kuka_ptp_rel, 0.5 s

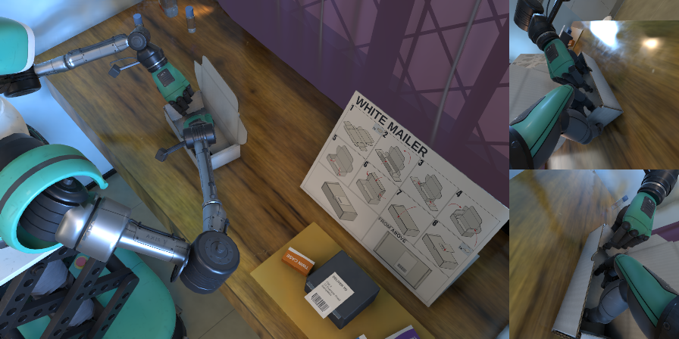R joints 55 53 -68 113 56 -46 -15, 476 -90 16, 23 -7 -97, 37 93 3, 46, tips 9 4 123, 14 87 125, 6 44 73, -10 40 65, -21 40 58. L joints 43 24 -37 91 70 -77 -74, 511 37 32, 26 -10 -96, 24 97 -4, 8, tips 15 -31 124, 16 -63 125, 7 -45 68, -10 -41 61, -21 -40 55. Torso joints 210. Base. Camera -26 -786 1185, 39 39 -84, 70 -71 0

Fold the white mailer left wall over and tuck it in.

R: PTP_REL {A1 0.01, A2 -0.06, A3 -0.01, A4 0.05, A5 -0.14, A6 -0.09, A7 0.13}
R: GRIP(42.4)
L: PTP_REL {A1 -0.79, A2 0.43, A3 2.07, A4 -1.32, A5 4.11, A6 -0.29, A7 -3.78}
L: GRIP(0.0)
L: SET_thumb({thumb_x 1.1, thumb_y -6.9, thumb_z -2.0})
L: SET_index({index_x 1.0, index_y 6.0, index_z -2.0})
L: SET_ring({ring_x 0.1, ring_y 0.1, ring_z -1.1})
L: SET_little({little_x -1.0, little_y 0.8, little_z -0.4})
